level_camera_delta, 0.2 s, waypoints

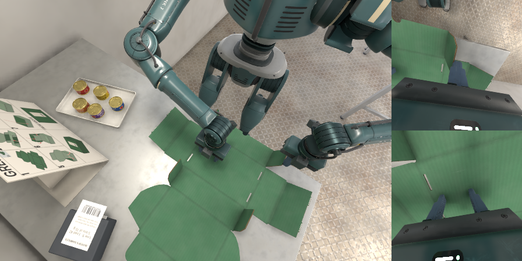R 91 656 219, 0 100 0, 83 0 -56, 55. L 350 589 172, 0 100 -1, 83 -1 -56, 0. Base. Camera 670, 6 90 43, 100 -6 0

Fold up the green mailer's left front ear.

R499513501500500500499 L466511521501500501500 B500500500
